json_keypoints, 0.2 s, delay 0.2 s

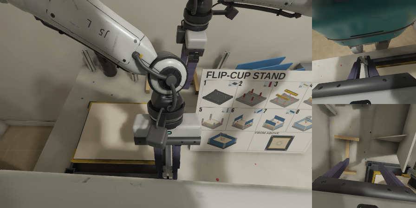R 519 -79 977, 0 0 -100, -100 0 0, 115. L 194 -23 941, -45 -8 -89, -3 100 -8, 24. Base. Head 3 56. Camera 141 4 1330, 56 3 -83, 5 -100 0
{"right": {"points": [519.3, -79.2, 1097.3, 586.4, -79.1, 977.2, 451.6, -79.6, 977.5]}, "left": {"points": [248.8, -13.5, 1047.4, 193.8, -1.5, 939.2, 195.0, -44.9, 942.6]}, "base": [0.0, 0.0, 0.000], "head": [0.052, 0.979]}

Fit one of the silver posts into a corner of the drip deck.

{"right": {"points": [519.1, -79.6, 1097.2, 586.3, -79.5, 977.1, 451.5, -80.0, 977.4]}, "left": {"points": [242.3, -7.4, 1032.7, 190.9, -10.4, 923.8, 191.5, -30.3, 925.9]}, "head": [0.051, 0.978]}
